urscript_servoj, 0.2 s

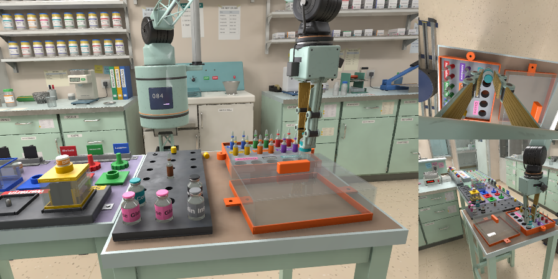R joints -28 64 68 0 48 -61, 895 465 94, 0 0 -100, 100 -1 0, 31. Torso joints 264. Base. Camera 1572 137 306, -96 8 -29, 9 100 -3
servoj([-0.4949, 1.1194, 1.1895, -0.0050, 0.8329, -1.0616])
rq_move(211)
set_torso([0.264])
set_base([0.000, 0.000, 0.0000])

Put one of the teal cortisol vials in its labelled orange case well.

servoj([-0.4938, 1.1220, 1.1889, -0.0045, 0.8320, -1.0632])
rq_move(217)
set_base([0.000, 0.000, 0.0001])
